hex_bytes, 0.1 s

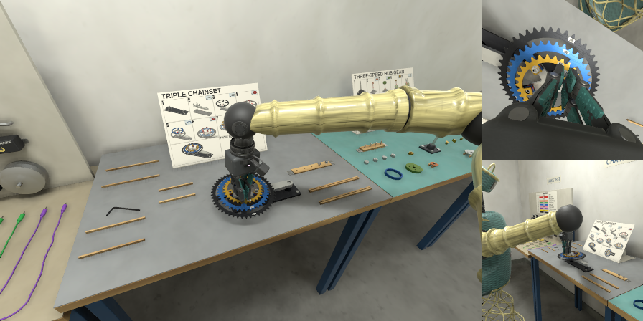R 3 447 454, 0 100 0, -88 0 -48, 8. Base. Camera 1384, 0 59 81, 100 0 0

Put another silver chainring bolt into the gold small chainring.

8057DC801813811A85FFA800800800
